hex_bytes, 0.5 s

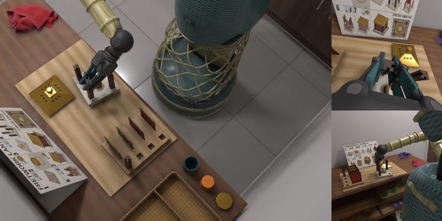R -228 1356 664, -59 68 -43, -54 7 84, 19. Camera 1506, 5 92 38, 100 -6 0

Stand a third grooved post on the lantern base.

7B98238537FD807828EAA
